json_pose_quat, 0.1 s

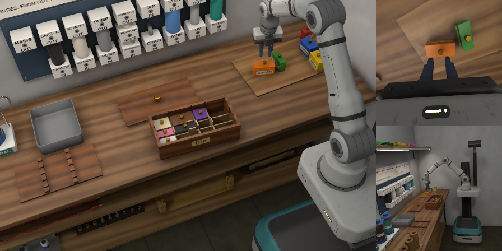R 55 -589 125, 0 1 -100, -96 26 0, 25. Base. Camera 822 657 1463, -20 -59 -78, -93 36 -3
{"arm": {"position": [0.055, -0.589, 0.125], "rotation": [0.005, -0.607, 0.795, 0.003], "gripper": 0.025}, "base": [0.000, 0.000, 0.000]}

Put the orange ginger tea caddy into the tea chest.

{"arm": {"position": [0.050, -0.591, 0.112], "rotation": [0.003, -0.608, 0.794, 0.003]}}
